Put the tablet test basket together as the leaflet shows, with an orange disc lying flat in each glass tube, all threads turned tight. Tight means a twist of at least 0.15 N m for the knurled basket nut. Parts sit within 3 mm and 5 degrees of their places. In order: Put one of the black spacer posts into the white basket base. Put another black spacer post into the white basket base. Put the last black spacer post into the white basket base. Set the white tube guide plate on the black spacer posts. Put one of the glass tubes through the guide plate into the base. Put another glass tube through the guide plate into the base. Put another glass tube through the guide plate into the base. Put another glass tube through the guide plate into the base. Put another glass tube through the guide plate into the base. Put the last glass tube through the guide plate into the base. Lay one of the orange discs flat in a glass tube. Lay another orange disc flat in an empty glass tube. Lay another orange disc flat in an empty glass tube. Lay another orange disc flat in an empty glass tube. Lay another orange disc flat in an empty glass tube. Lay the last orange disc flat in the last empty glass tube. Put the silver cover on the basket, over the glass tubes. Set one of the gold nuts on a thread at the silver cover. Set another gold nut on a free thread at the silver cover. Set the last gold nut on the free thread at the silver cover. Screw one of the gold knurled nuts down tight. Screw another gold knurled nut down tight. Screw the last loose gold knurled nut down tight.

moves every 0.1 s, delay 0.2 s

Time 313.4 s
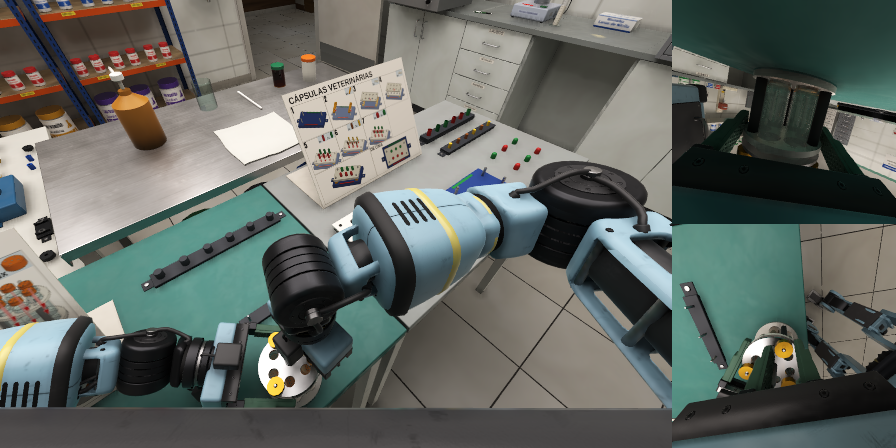C547 R492616290500600500576500435029e566557308 L485626288597526502498500600094e368573264 E500547

R500500500500446500500
R500500500500445500500
R500500500501445500500
R500500500501445500500
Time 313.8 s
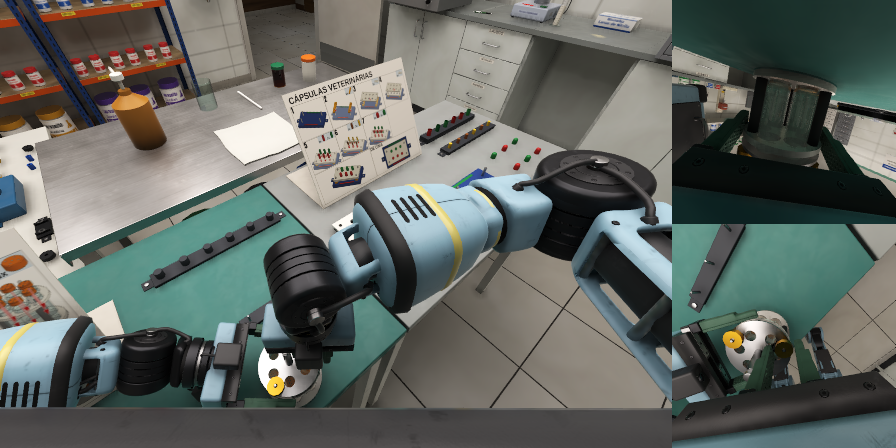C547 R492616290500600500599500513029e566554308 L485626288597526502498500600094e368573264 E500547

R500500500500449500500
R500500500500468500500
R500500500500489500500
hold
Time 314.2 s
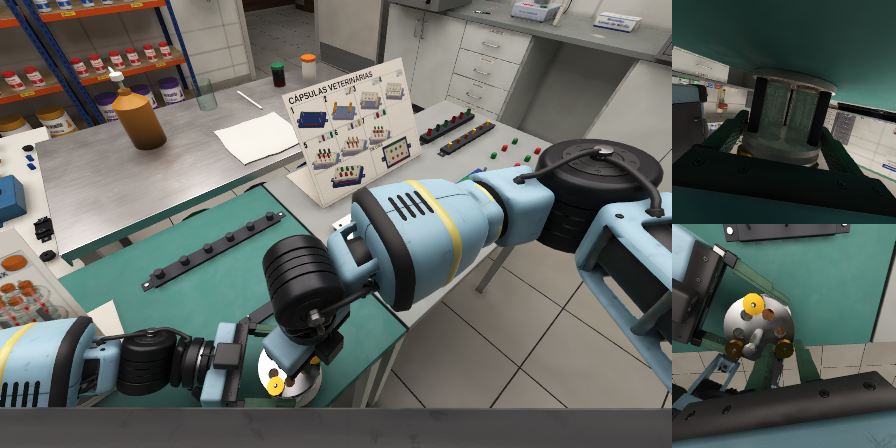C547 R492616290500600500559500581029e566551309 L485626288597526502498500600094e368573264 E500547

hold
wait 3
R500501500
hold
hold
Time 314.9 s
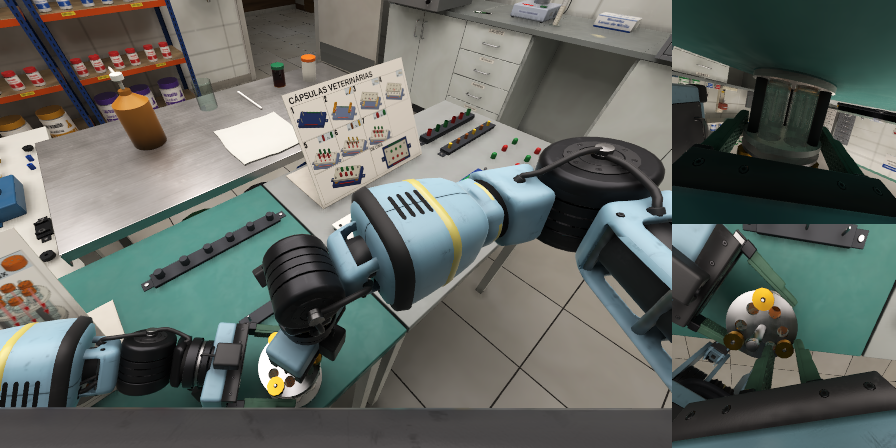C547 R492616290500600500551500586029e566551309 L485626288597526502498500600094e368573264 E500547

hold
R500500500500512500471
R500500500500526500500
R500500500500539500500e500501500
R500500500500549500500
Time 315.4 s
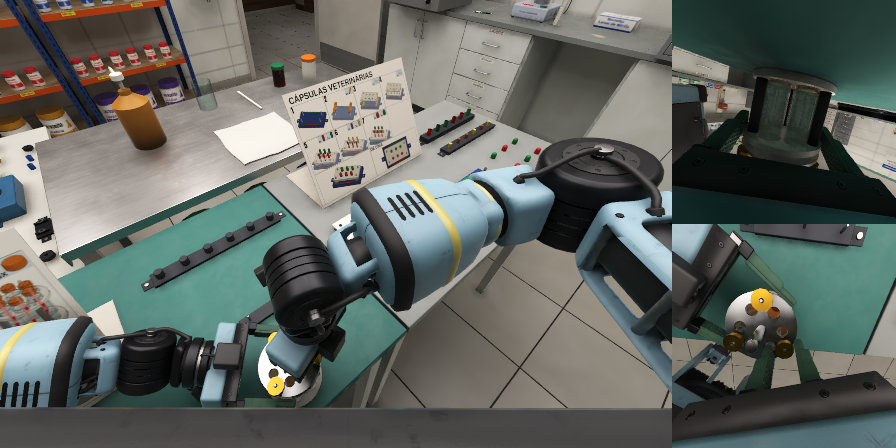C547 R492617290500600500557500582028e566551309 L485626288597526502498500600094e368573264 E500547

R500500500500553500500
R500500500499555500500
R500500500499555500500
R500500500500555500500
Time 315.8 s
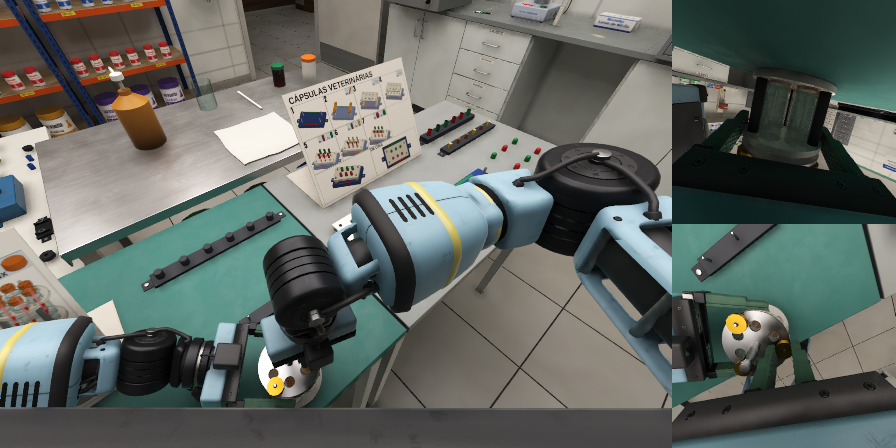C547 R492617290500600500596500527021e566553308 L485626288597526502498500600094e368573264 E500547

R500500500500555500500
R500500500500555500500
R500500500499555500500
R500500500499555500500e500506499
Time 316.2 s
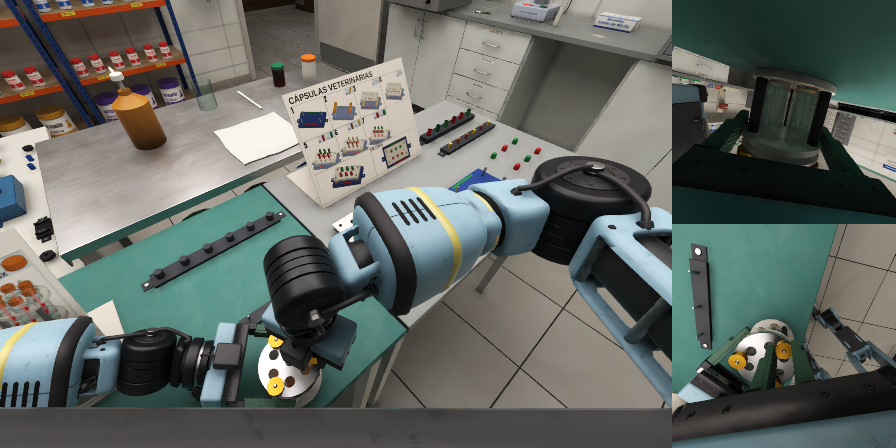C547 R492617290500600500585500447021e566556308 L485626288597526502498500600094e368573264 E500547

R499500500500555500500
R499500500500555500500
R499500500500555500500
R500500500500555500500
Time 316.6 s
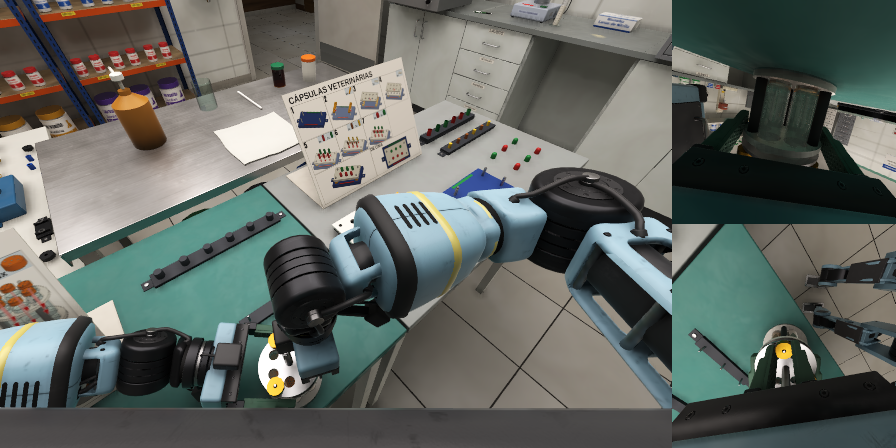C547 R492617290500600500517500401021e567560307 L485626288597526502498500600094e368573264 E500547

R500500500499555500500
R500500500499555500500
R499500500500555500500
R499499500500555500500
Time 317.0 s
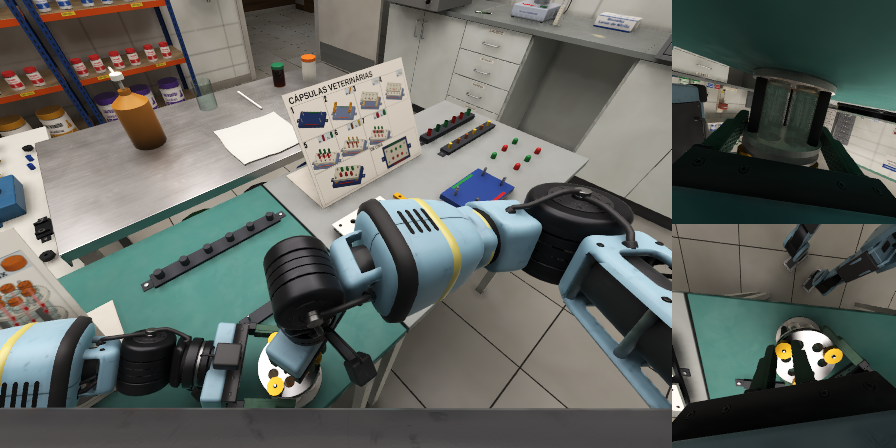C547 R492617290500600500438500421021e567564306 L485626288597526502498500600094e368573264 E500547

R500499500499555500500
R500499500500555500500
R500499499500555500500e500510496
R499499499500554501500
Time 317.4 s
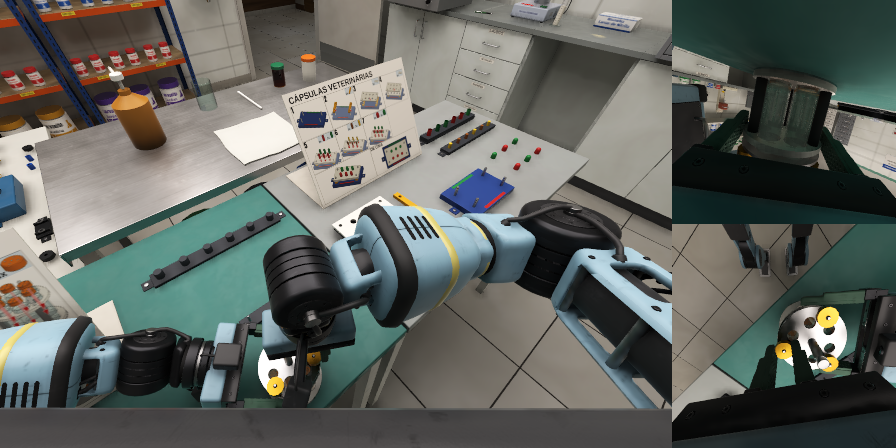C547 R492617290500600500400500493021e567570305 L485626288597526502498500600094e368573264 E500547

R499499500500555501500
R499499500499551501500
R500499500499532500500
R500499500500511500500
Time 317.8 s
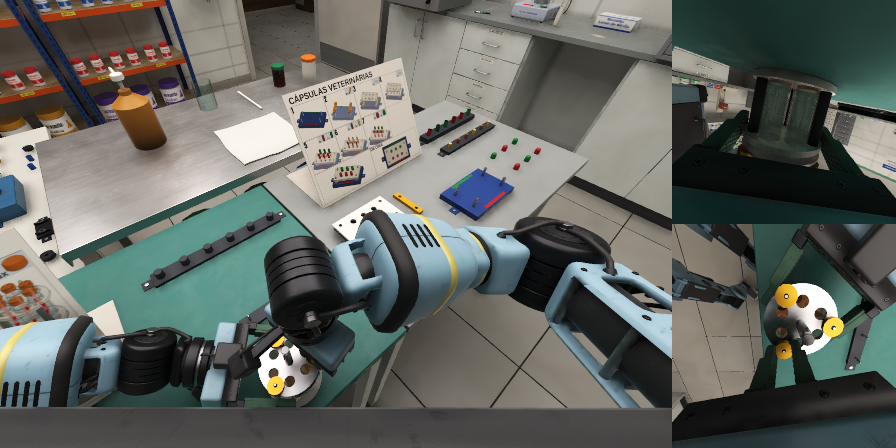C547 R492617290500600500428500569021e566575303 L485626288597526502498500600094e368573264 E500547

hold
hold
hold
hold
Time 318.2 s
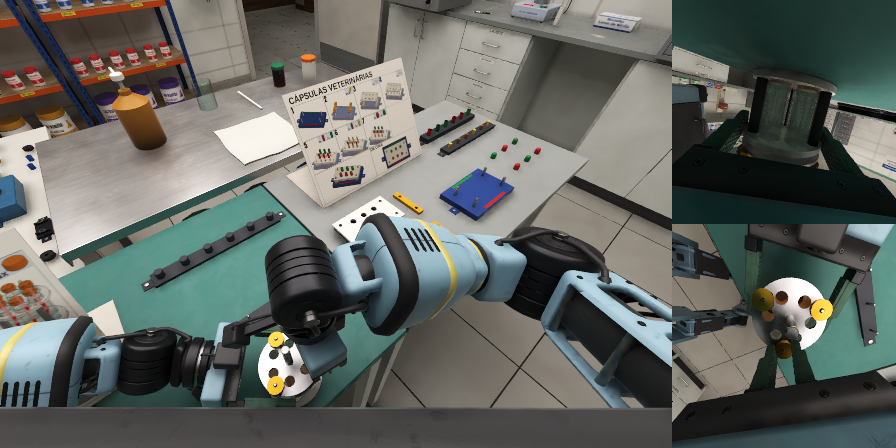C547 R492617290500600500451500587021e566578302 L485626288597526502498500600094e368573264 E500547

hold
R500498499
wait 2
R500499500500487500510
R500499500500473500508
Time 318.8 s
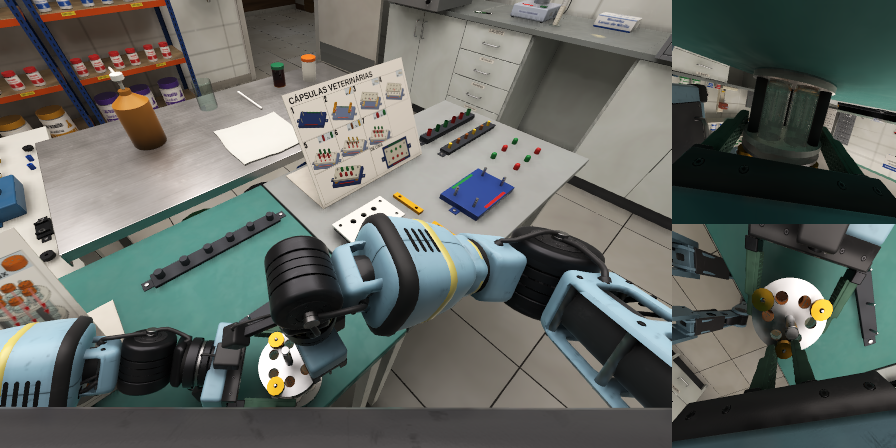C547 R492617290500600500451500587021e566578302 L485626288597525502498500600094e368573264 E500547

R500499500500461500500
R500500500500451500500
R500500500500446500500
R500500500500445500500
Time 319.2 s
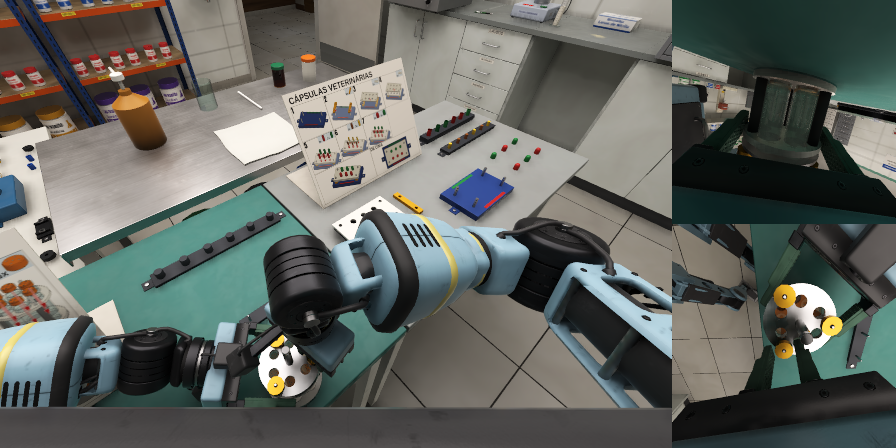C547 R492617290500600500417500556029e566575303 L485626288597526502498500600094e368573264 E500547

R500500500500445500500
R500500500500446500500
R501500500500445500500
R500500501500445500500
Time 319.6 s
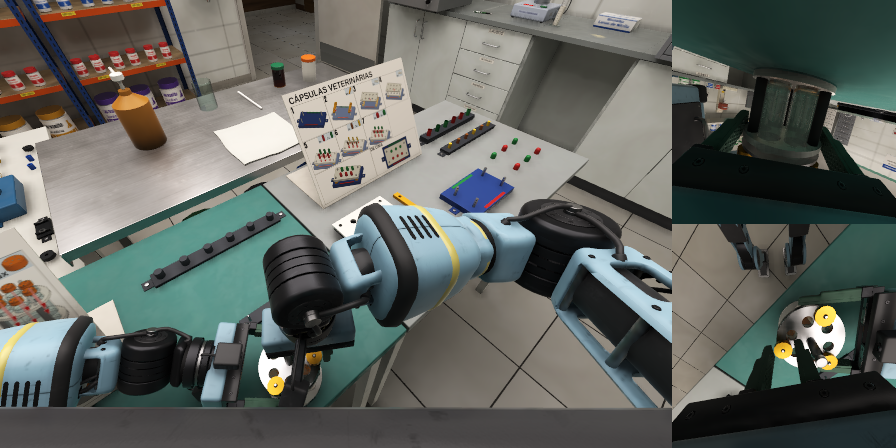C547 R492617290500600500403500476029e567569305 L485626288597526502498500600094e368573264 E500547

R500500500500445500500
R500500500500446500500
R500500500500445500500
R500500500500445500500
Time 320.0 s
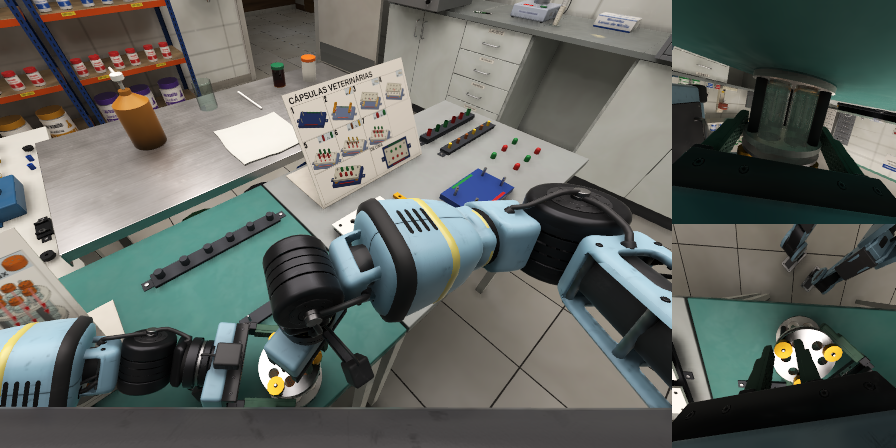C547 R492617290500600500453500412029e567564307 L485626288597526502498500600094e368573264 E500547

R500499500500445500500
R500500500500445500500
R500500500500445500500
R500500500500445500500
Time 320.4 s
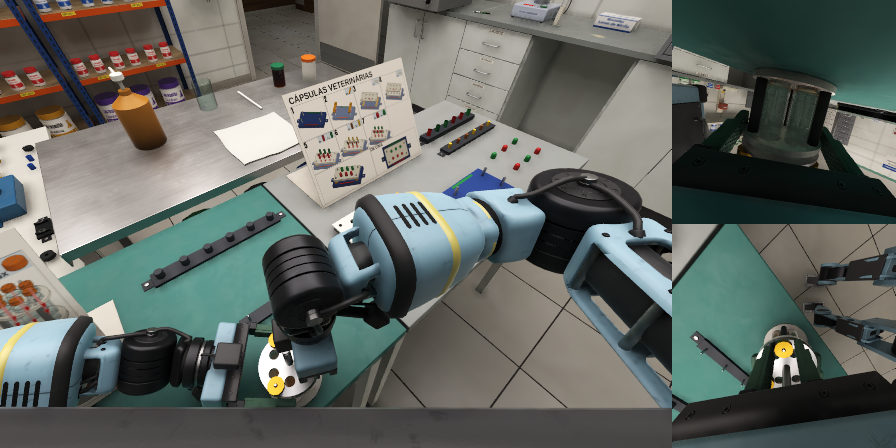C547 R492617290500600500534500406029e567559307 L485626288597526502498500600094e368573264 E500547

R500500500500445500500
R500500500500446500500
R500500500500445500500
R500500500500445500500
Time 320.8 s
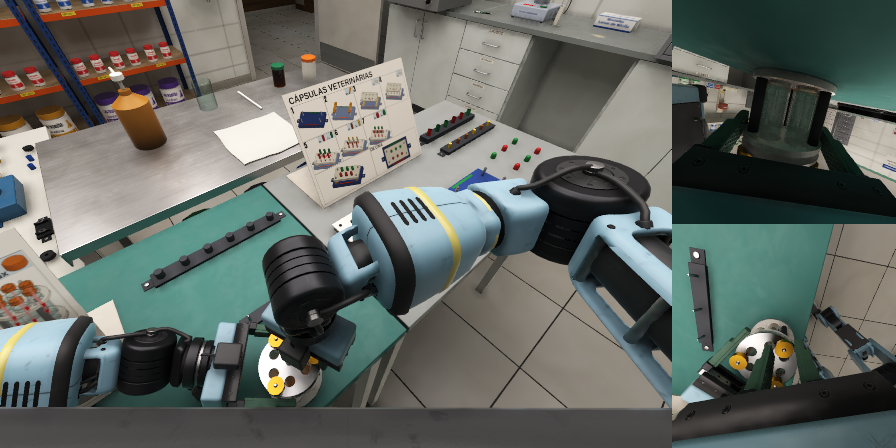C547 R492617290500600500593500462029e566556308 L485626288597526502498500600094e368573264 E500547

R500500500500446500500
R500500500500445500500
R500500500500445500500
R500500501500450500500
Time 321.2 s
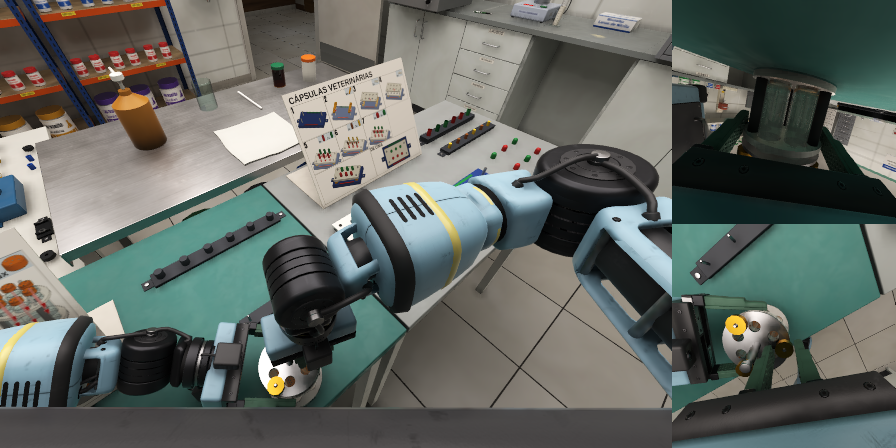C547 R492617290500600500590500543029e566553308 L485626288597526502498500600094e368573264 E500547

R500500501500468500500
R500500500
hold
hold
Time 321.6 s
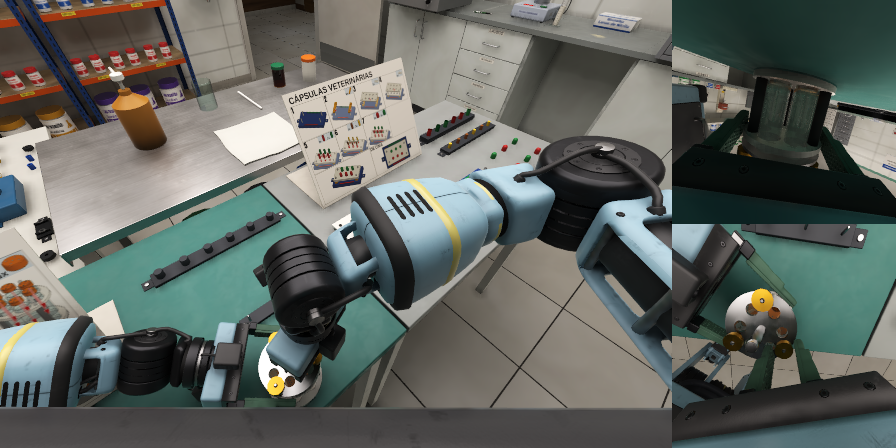C547 R492617290500600500550500586029e566550309 L485626288597526502498500600094e368573264 E500547

hold
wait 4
R500501500500512500471
R500501500500526500500
R500500500500540500500
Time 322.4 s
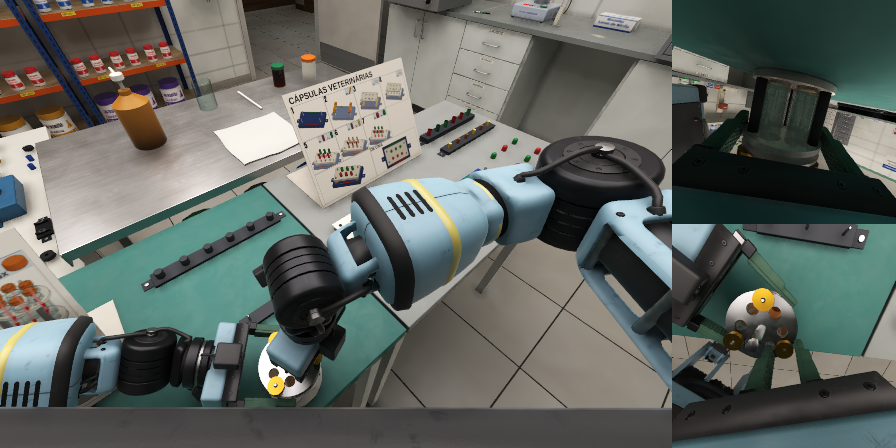C547 R492617290500600500552500585029e566550309 L485626288597526502498500600094e368573264 E500547

R500500500500550500500
R500500500500554500500e501504500
R500500500499555500500
R500500500499555500500
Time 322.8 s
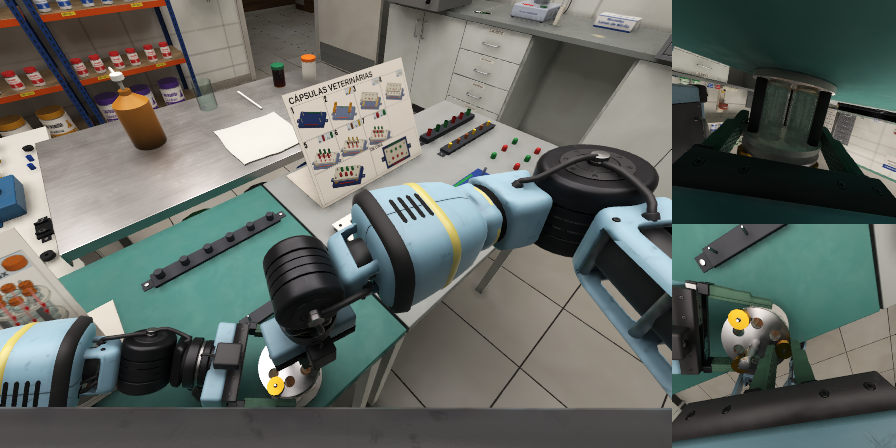C547 R492617290500600500593500537021e566553308 L485626288597526502498500600094e368573264 E500547

R500499500500555500500
R500499500500555500500
R500499500500555500500
R500499500500555500500
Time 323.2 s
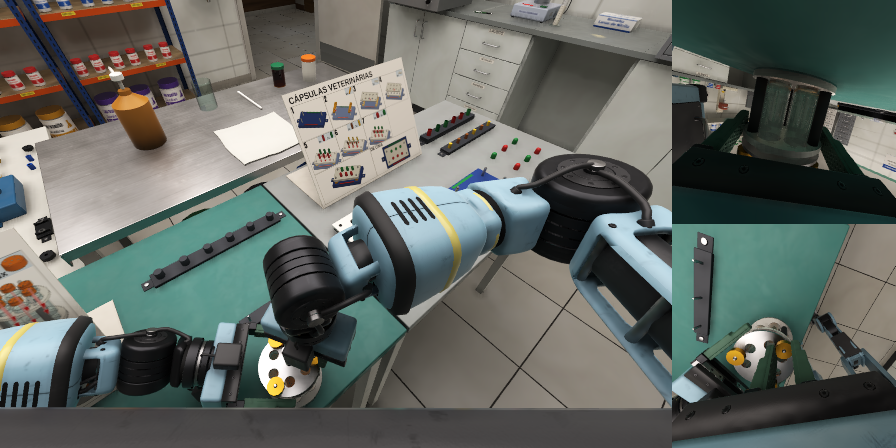C547 R492617290500600500589500455021e566555308 L485626288597526502498500600094e368573264 E500547

R499499500500554500500
R499499500500554500500
R500500500500555501500e501506499
R500500500500555501500
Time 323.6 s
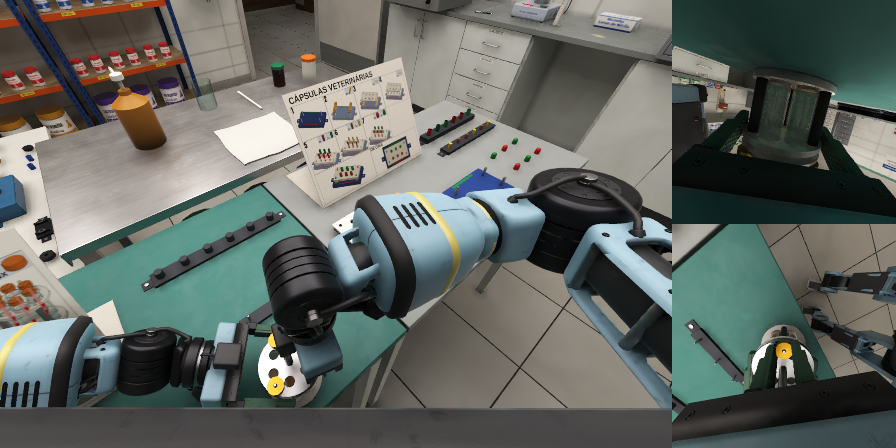C547 R492617290500600500527500404021e566559307 L485626288597526502498500600094e368573264 E500547

R500499500499555500500
R500499500499555500500
R500499499500555500500
R500499499500555500500
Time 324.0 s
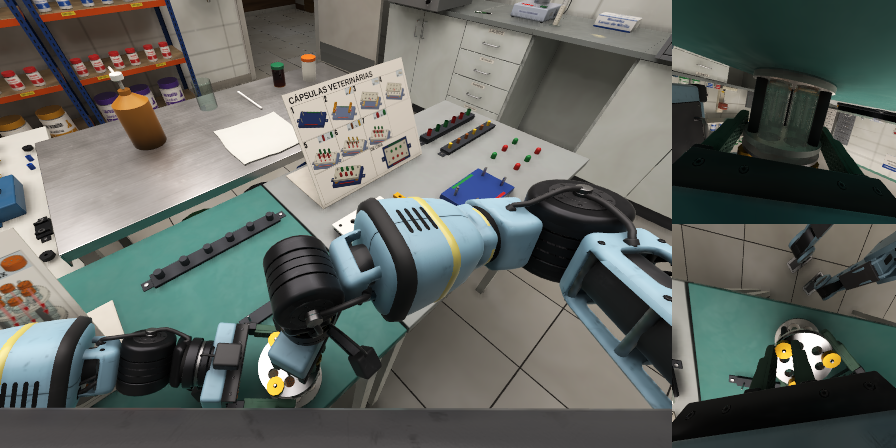C547 R492617290500600500447500415021e567563307 L485626288597526502498500600094e368573264 E500547

R499499500499555500500
R499499500499555501500
R499499500500555501500
R500499500500554500500
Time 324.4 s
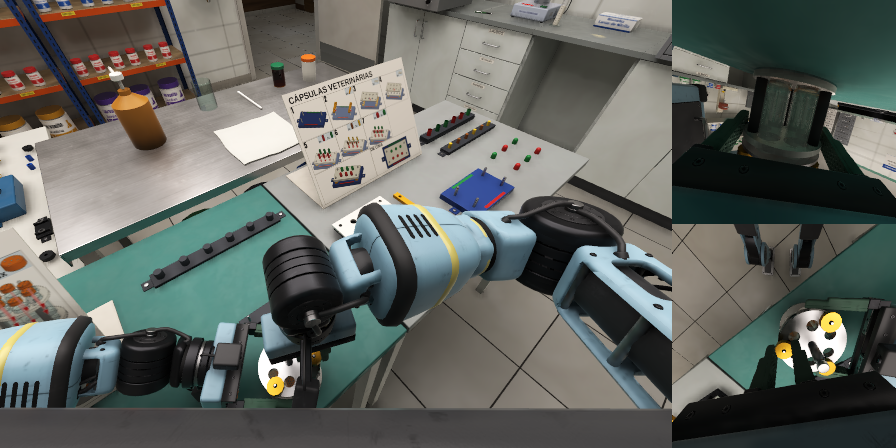C547 R492617290500600500401500483021e567568305 L485626288597526502498500600094e368573264 E500547

R500499499500555500500
R500499499500555500500
R500499500499551500500
R499499500499532501500e500505498
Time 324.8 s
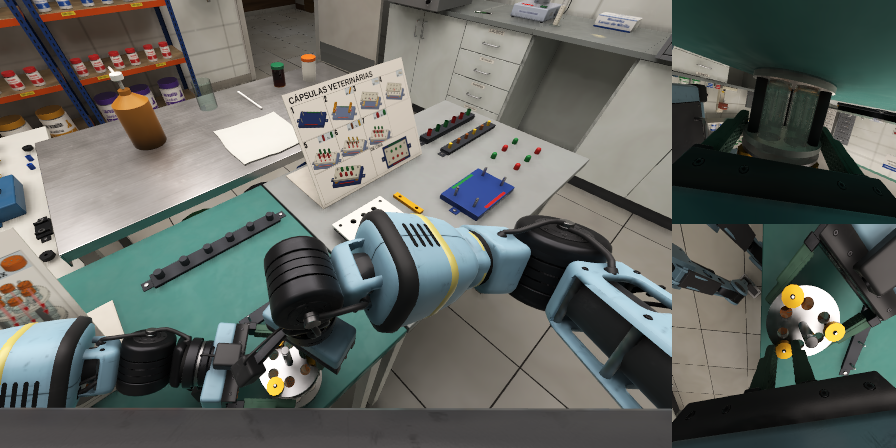C547 R492617290500600500421500562021e567574303 L485626288597526502498500600094e368573264 E500547

hold
R500499500500501500500
hold
R500499500500498500510
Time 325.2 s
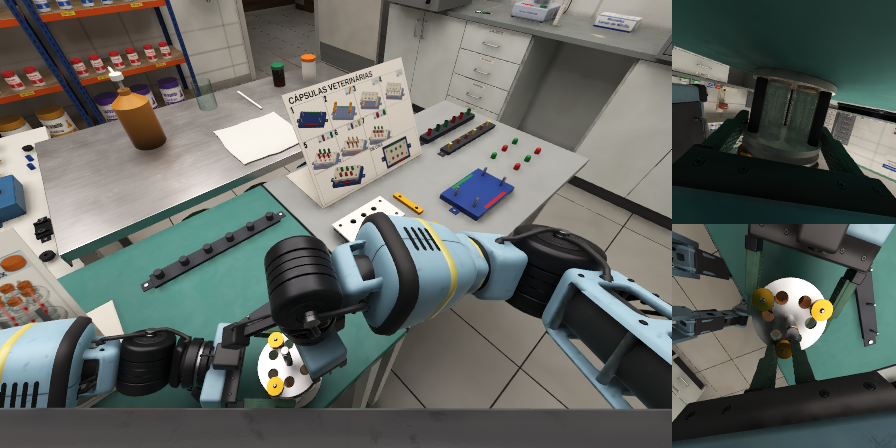C547 R492617290500600500450500587021e566577302 L485626288597526502498500600094e368573264 E500547

R500499500500488500508
R500499499500475500500
R500500500500461500500
R500500500500451500500
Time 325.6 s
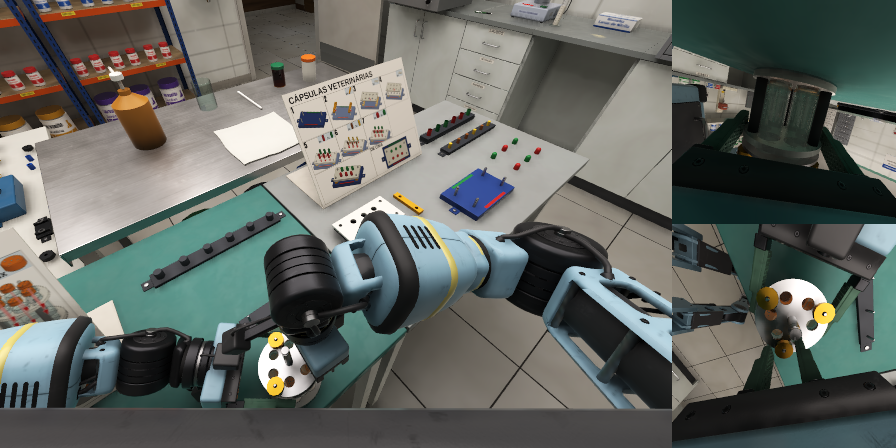C547 R492617290500600500439500580029e566576303 L485626288597526502498500600094e368573264 E500547

R501501500500446500500
R500500500500445500500
R500500500500445500500
R500500500500445501500
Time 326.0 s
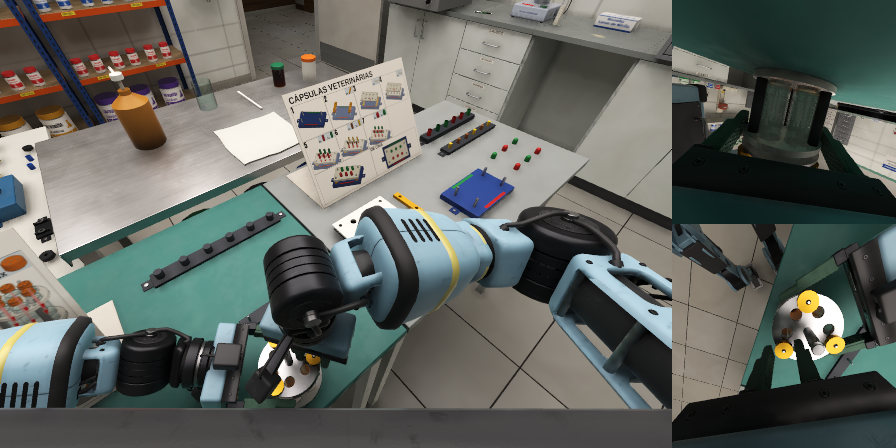C547 R492617289500600500401500517029e567571304 L485626288597526502498500600094e368573264 E500547

R500500500500445501500
R500500500500445500500
R500500500501446500500
R500500500501446500500
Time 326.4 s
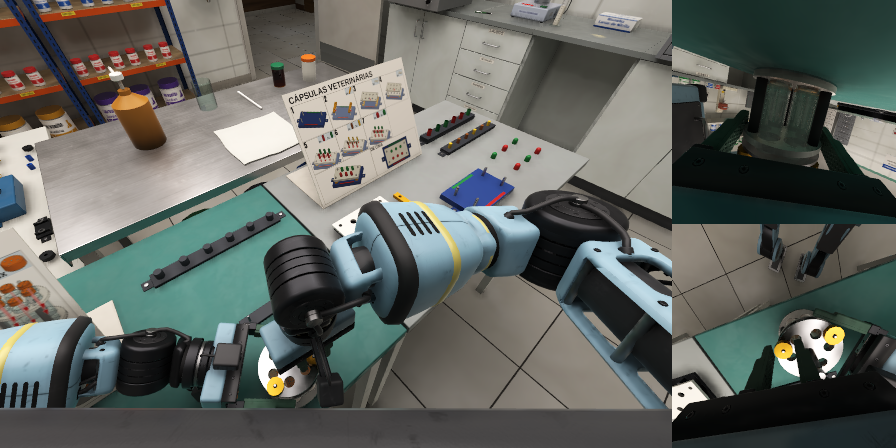C547 R492617289500600500421499438029e567566306 L485626288597526502498500600094e368573264 E500547

R500499500500445500500
R500500500500445500500
R500500501500445500500
R501500500500445500500
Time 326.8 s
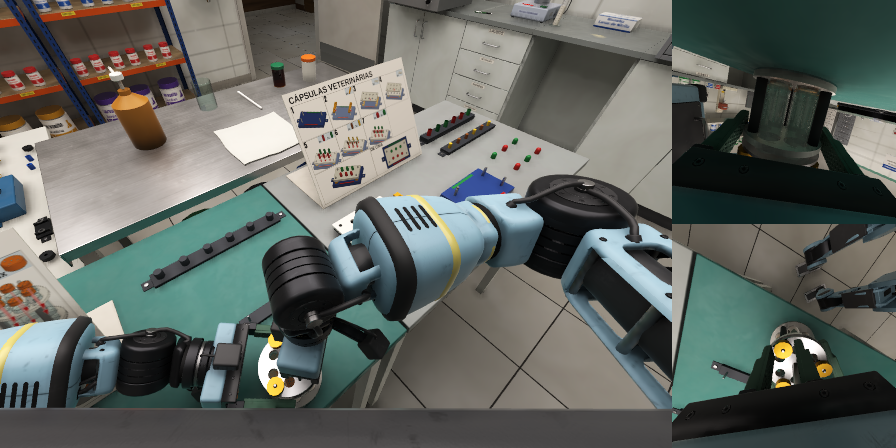C547 R492617289500600500492500400029e567561307 L485626288597526502498500600094e368573264 E500547

R500499500500445500500
R500500500500445500500
R500500500500445500500
R500500500500445500500
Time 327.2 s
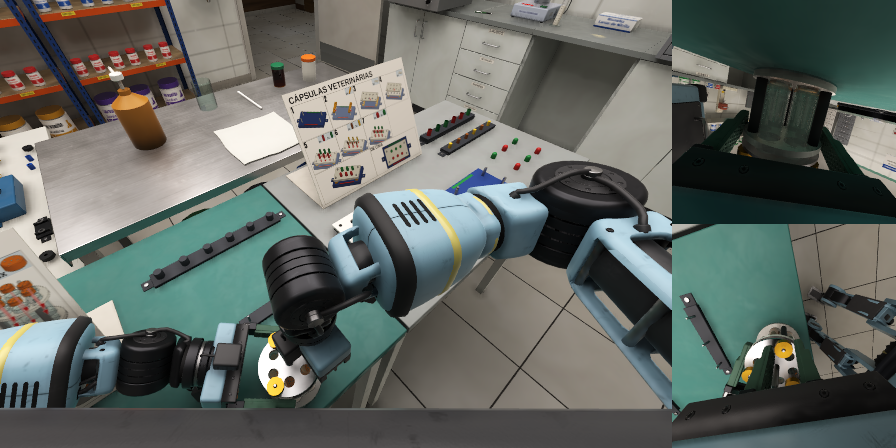C547 R492617289500600500569500428029e566557308 L485626288597526502498500600094e368573264 E500547

R500500500500445500500
R500500500500445500500
R500500500500445500500
R500500500500445500500
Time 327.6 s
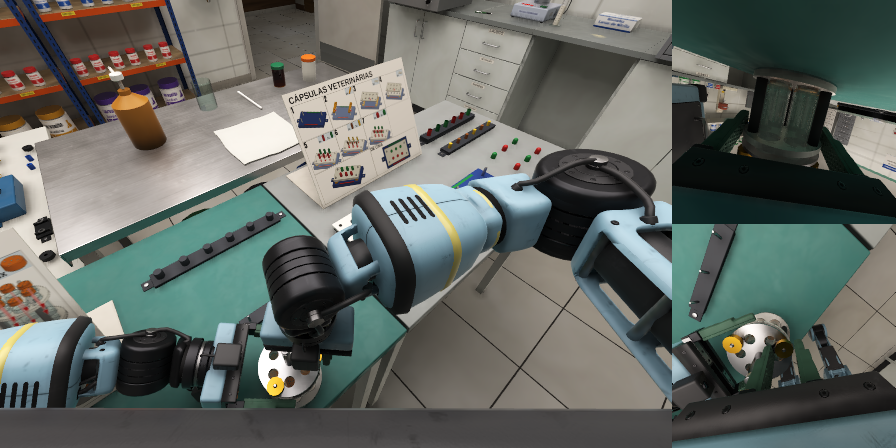C547 R492617290500600500600500503029e566554308 L485626288597526502498500600094e368573264 E500547

R500500500500446500500
R500500500500448500500
R500500500500468500500
R500500500500489500500
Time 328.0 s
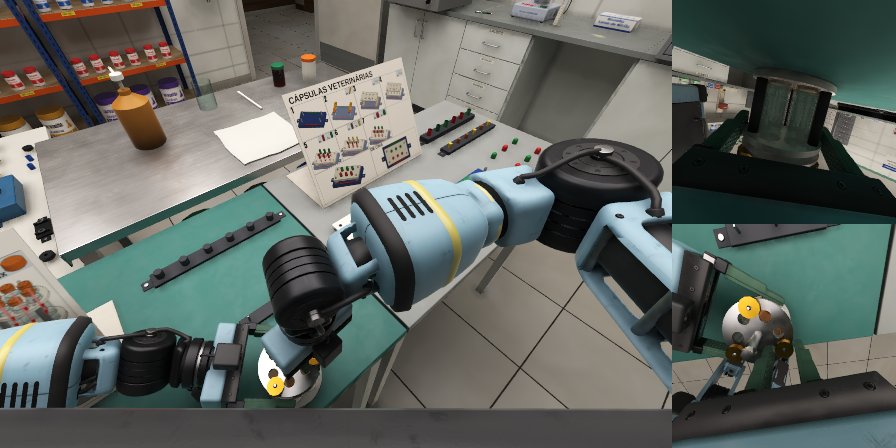C547 R492617289500600500566500575029e566551308 L485626288597526502498500600094e368573264 E500547

hold
hold
R500500500500513500471
R500500500500527500500
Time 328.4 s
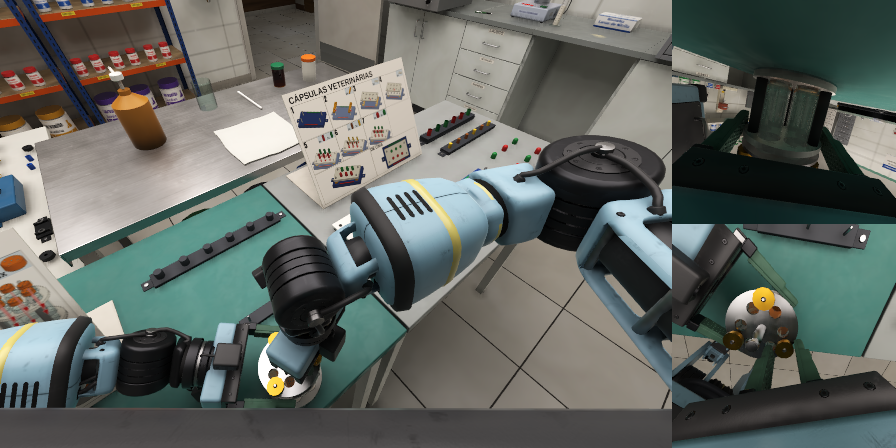C547 R492617289500600500550500587029e565550308 L485626288597526502498500600094e368573264 E500547

R500500500500540500500
R500500500500549500500e501503499
R500500500500554500500
R500499500500555500500
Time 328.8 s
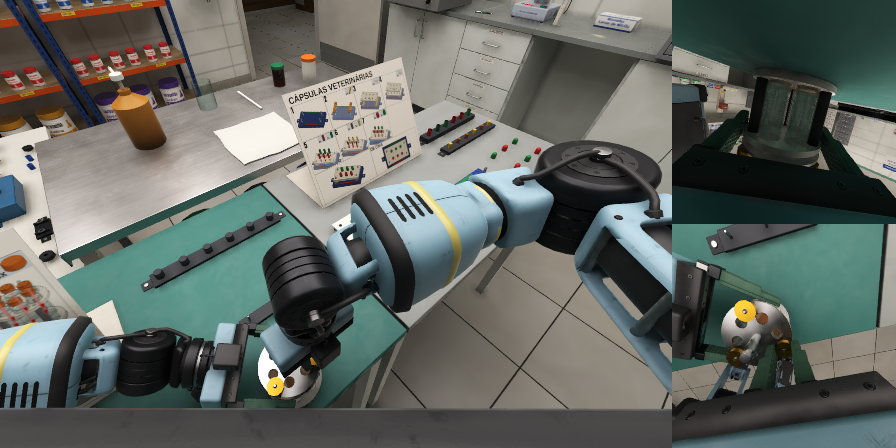C547 R492617289500600500584500555021e566552308 L485626288597526502498500600094e368573264 E500547

R500500500499555500500
R500499500499555500500
R500499500500555500500
R500499500500555500500
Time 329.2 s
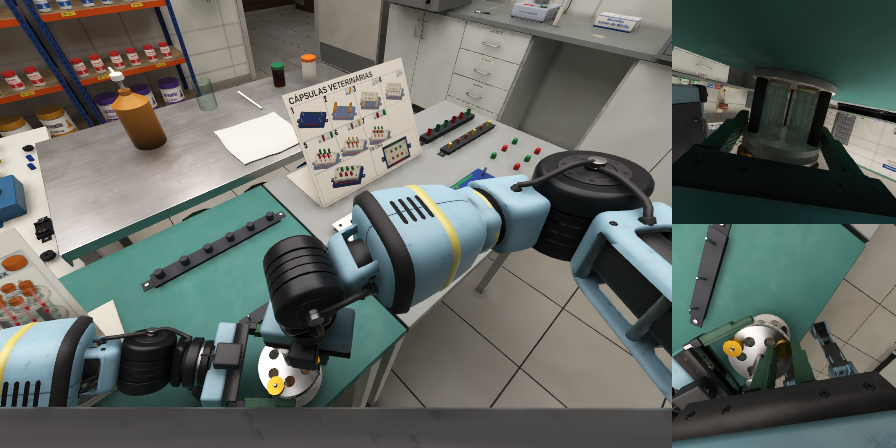C547 R492617290500600500597500475021e566554308 L485626288597526502498500600094e368573264 E500547

R500499500500555500500
R500499500500555500500
R500499500500555500500e501505499
R500499500500555500500
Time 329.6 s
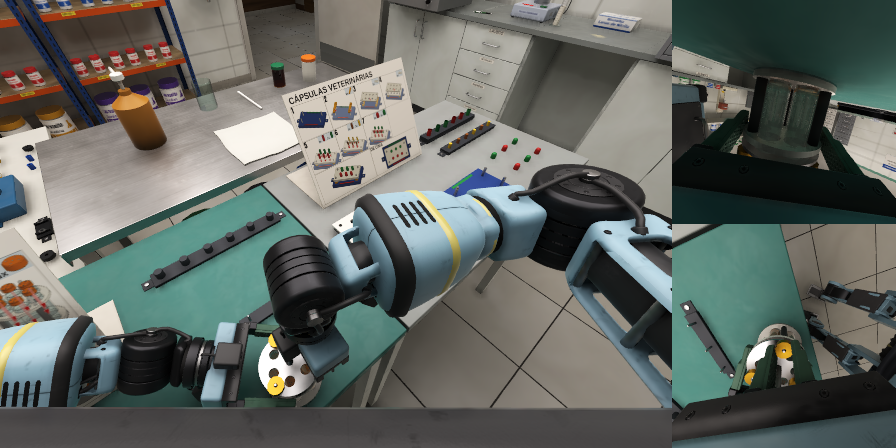C547 R492617290500600500546500411021e567558308 L485626288597526502498500600094e368573264 E500547

R499499500500555500500
R499499500500555500500
R500499500500555501500
R500499499500555501500
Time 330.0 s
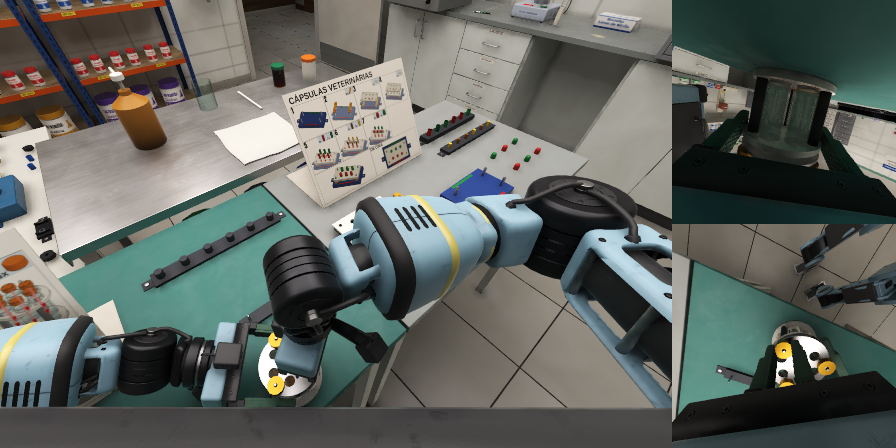C547 R492617290500600500465500406021e567562307 L485626288597526502498500600094e368573264 E500547

R500499499500555500500
R499499500499555500500
R499499500499555500500
R500499500500555501500e500509498
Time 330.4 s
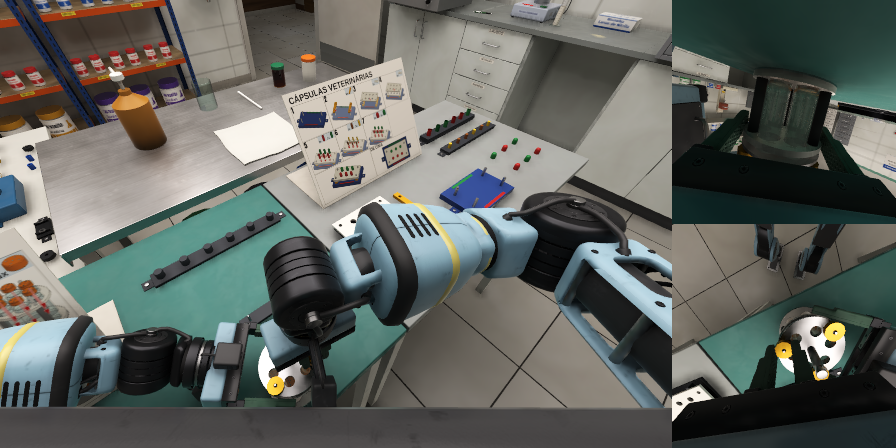C547 R492617290500600500407500463021e567567306 L485626288597526502498500600094e368573264 E500547

R500499499500555501500
R500499500499554500500
R499499500499555500500
R499499500500551501500
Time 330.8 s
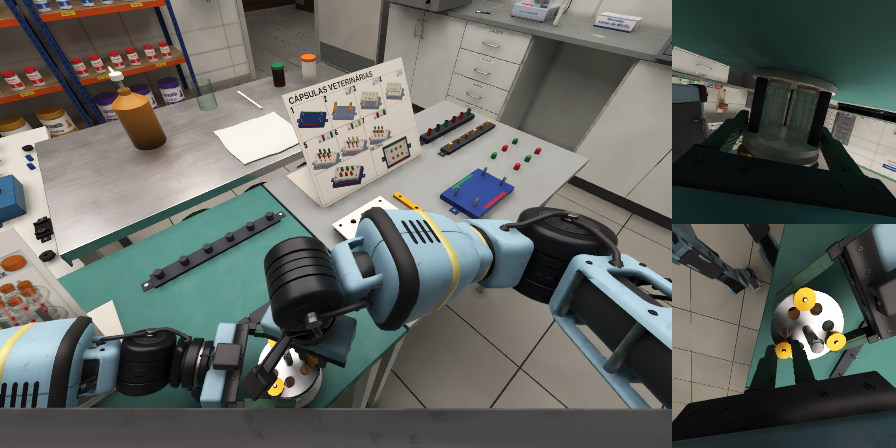C547 R492617290500600500410500544021e567571304 L485626288597526502498500600094e368573264 E500547

R500499499500532501500
hold
hold
hold
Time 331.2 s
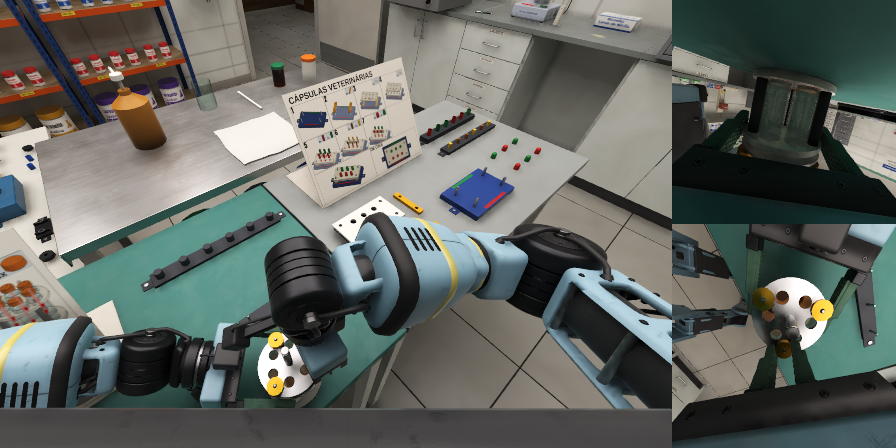C547 R492617290500600500451500587021e566577302 L485626288597526502498500600094e368573264 E500547

hold
hold
R499497499
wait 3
R500498500500488500510
R500498500500474500508
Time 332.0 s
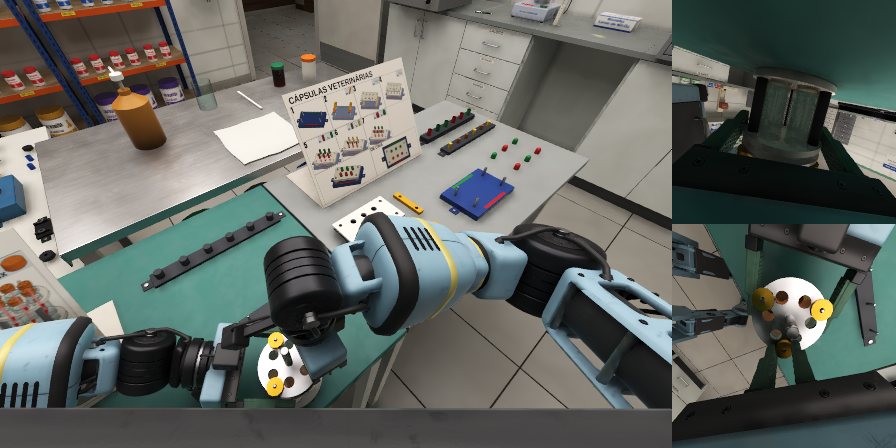C547 R492617289500600500450500587021e566577302 L485626288597525502498500600094e368573264 E500547

R500499500500461501500
R500501500500451500500
R501501500500446500500
R500500500500445500500
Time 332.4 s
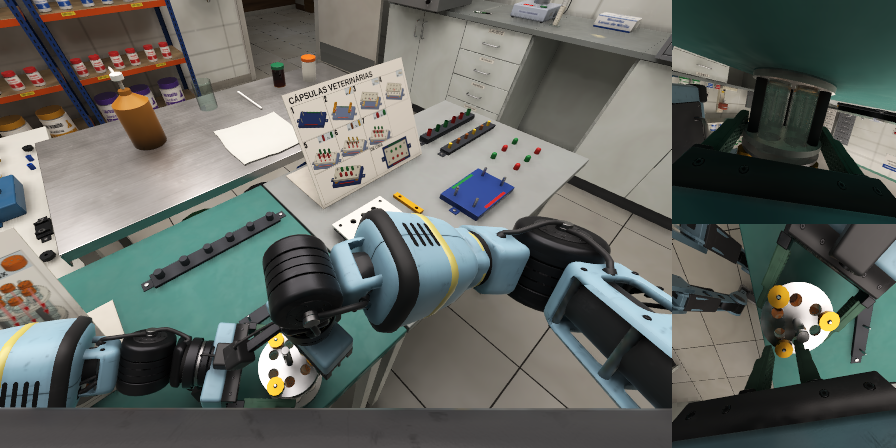C547 R492616290500600500423500564029e567574304 L485626288597526502498500600094e368573264 E500547

R501500500500445500500
R500499500500446500500
R500500501500445500500
R500500500500445500500
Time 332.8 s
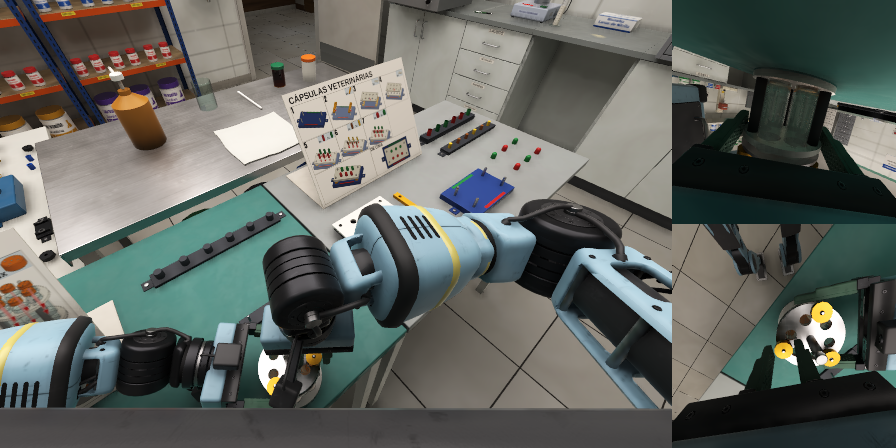C547 R492616289500600500401500486029e567568305 L485626288597526502498500600094e368573264 E500547

R500500500500446500500
R500500500500445500500
R500500500500445501500
R500500500500445501500
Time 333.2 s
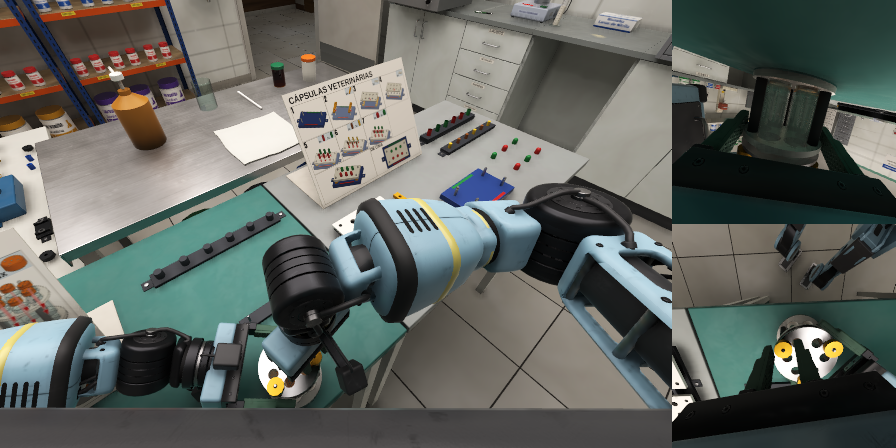C547 R492616289500600500444500417029e567563307 L485626288597526502498500600094e368573264 E500547

R500499501500445500500
R500500500500445500500
R500500500500445500500
R501500500501446500500
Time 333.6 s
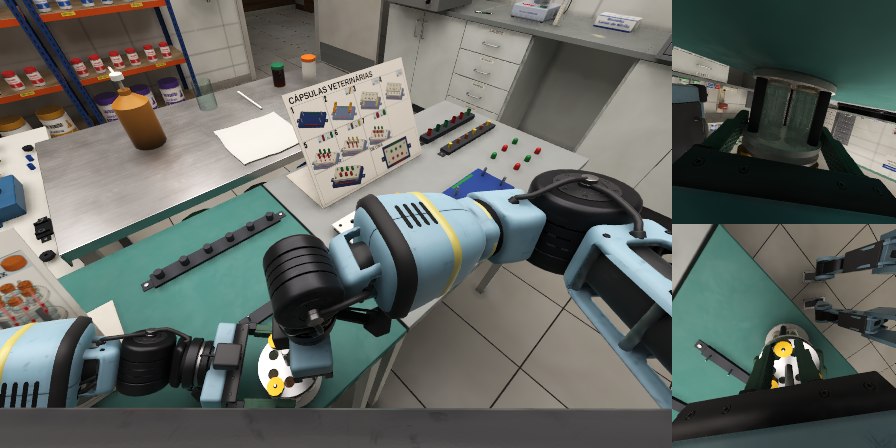C547 R492616289500600500523500403029e567559307 L485626288597526502498500600094e368573264 E500547

R500500500500446500500
R500500500500445500500
R500500500500445500500
R500500500500445500500
